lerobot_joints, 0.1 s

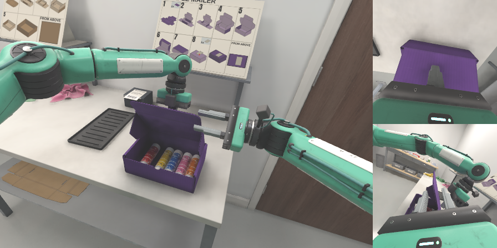R joints 101 53 -106 98 13 48 44, 604 -112 245, -1 100 0, 82 1 57, 36. L joints 107 2 -113 48 127 -95 42, 700 12 140, -24 -1 -97, 1 -100 0, 0. Torso joints 480. Base. Camera 172 -194 521, 80 23 -55, 31 -95 7
{"right_j1.pos": 100.7, "right_j2.pos": 52.8, "right_j3.pos": -106.3, "right_j4.pos": 97.9, "right_j5.pos": 13.2, "right_j6.pos": 47.6, "right_j7.pos": 43.5, "right_grip.pos": 33, "left_j1.pos": 106.6, "left_j2.pos": 2.0, "left_j3.pos": -113.1, "left_j4.pos": 48.1, "left_j5.pos": 126.7, "left_j6.pos": -95.3, "left_j7.pos": 42.1, "left_grip.pos": 0, "t1.pos": 479.9, "forward.pos": 0.0, "left.pos": 0.0, "turn_left.pos": 0.0}

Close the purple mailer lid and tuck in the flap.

{"right_j1.pos": 100.5, "right_j2.pos": 52.8, "right_j3.pos": -106.2, "right_j4.pos": 98.1, "right_j5.pos": 13.1, "right_j6.pos": 47.2, "right_j7.pos": 43.5, "right_grip.pos": 33, "left_j1.pos": 106.6, "left_j2.pos": 2.0, "left_j3.pos": -113.1, "left_j4.pos": 48.0, "left_j5.pos": 126.7, "left_j6.pos": -95.3, "left_j7.pos": 42.0, "left_grip.pos": 0, "t1.pos": 480.2, "forward.pos": -0.2, "left.pos": 0.0, "turn_left.pos": 0.0}
